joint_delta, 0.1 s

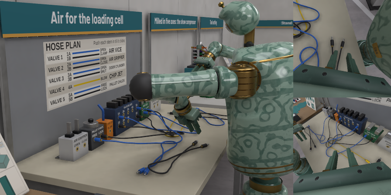R joints 129 100 -104 102 -78 87 -79, 433 -440 268, 44 63 -64, 82 -58 -1, 28. L joints 99 32 -108 130 -104 50 -34, 298 -6 95, -23 -53 -82, -91 41 -1, 28. Torso joints 273. Base. Camera -97 1416 532, 39 -90 -20, -92 -40 0

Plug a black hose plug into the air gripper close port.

R500500500500500500500500 L462439484471439483548500 B500500500
